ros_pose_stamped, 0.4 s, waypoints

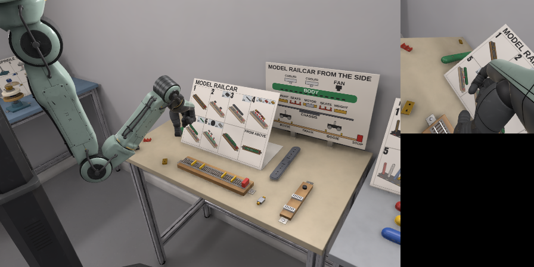R 465 1 146, 0 -2 -100, 80 60 -1, 24, tips 22 27 129, 23 86 131, 8 53 90, -13 48 80. Base. Camera -63 -879 723, 49 71 -51, 78 -62 -12
pose: {position: {x: 0.4654, y: 0.0007, z: 0.1457}, orientation: {x: 0.446, y: 0.895, z: -0.007, w: 0.002}}
gripper: {position: 0.0237}
thumb: {thumb_x: 0.0221, thumb_y: 0.0267, thumb_z: 0.1285}
index: {index_x: 0.0226, index_y: 0.0864, index_z: 0.1307}
middle: {middle_x: 0.0077, middle_y: 0.0527, middle_z: 0.0898}
ring: {ring_x: -0.0135, ring_y: 0.0481, ring_z: 0.0796}
base: {forward: 0.0000, left: 0.0000, turn_left: 0.000}

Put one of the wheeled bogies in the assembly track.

pose: {position: {x: 0.4091, y: 0.1325, z: 0.0997}, orientation: {x: 0.303, y: 0.953, z: 0.003, w: -0.004}}
gripper: {position: 0.0240}
thumb: {thumb_x: 0.0222, thumb_y: 0.0267, thumb_z: 0.1286}
index: {index_x: 0.0224, index_y: 0.0867, index_z: 0.1305}
middle: {middle_x: 0.0078, middle_y: 0.0529, middle_z: 0.0893}
ring: {ring_x: -0.0135, ring_y: 0.0481, ring_z: 0.0795}
